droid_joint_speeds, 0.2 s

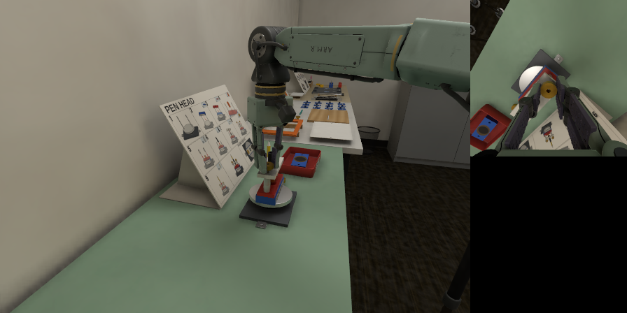R joints -49 114 85 93 66 93 -161, 741 -10 947, 0 0 -100, 91 42 0, 25. Torso joints 590. Camera 761 541 1186, 9 -92 -38, -100 -9 -2

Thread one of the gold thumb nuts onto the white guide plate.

[0.00, -0.08, -0.03, 0.03, 0.08, 0.03, 0.55, 0.99, 0.000]
